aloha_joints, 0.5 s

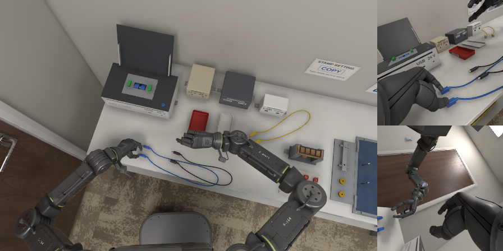R joints 63 58 -84 104 3 39 37, 479 -67 185, 38 79 -48, -32 60 73, 18, tips 13 18 104, 12 61 105, 5 37 62, -8 34 56, -18 32 50. L joints 30 51 -46 118 56 -53 34, 463 116 62, -12 -36 -92, -91 40 -4, 8, tips 13 -24 104, 13 -54 105, 5 -36 63, -8 -34 56, -18 -33 50. Torso joints 763. Base. Camera 218 -74 1159, 31 -2 -95, -4 -100 1
[0.524, 0.894, -0.795, 2.058, 0.981, -0.928, 0.585, 0.10, 0.013, -0.024, 0.104, 0.013, -0.054, 0.105, 0.005, -0.036, 0.063, -0.008, -0.034, 0.056, -0.018, -0.033, 0.050, 1.099, 1.005, -1.462, 1.810, 0.054, 0.684, 0.641, 0.23, 0.013, 0.018, 0.104, 0.012, 0.061, 0.105, 0.005, 0.037, 0.062, -0.008, 0.034, 0.056, -0.018, 0.032, 0.050, 0.763, 0.000, 0.000, 0.000]

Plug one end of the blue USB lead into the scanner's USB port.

[0.488, 0.885, -0.796, 2.050, 0.918, -0.906, 0.625, 0.13, 0.013, -0.023, 0.105, 0.013, -0.055, 0.105, 0.005, -0.036, 0.063, -0.009, -0.034, 0.056, -0.018, -0.033, 0.050, 1.098, 1.008, -1.461, 1.814, 0.054, 0.682, 0.641, 0.23, 0.013, 0.017, 0.104, 0.012, 0.061, 0.105, 0.005, 0.037, 0.062, -0.008, 0.034, 0.056, -0.018, 0.032, 0.050, 0.763, 0.000, 0.000, 0.000]
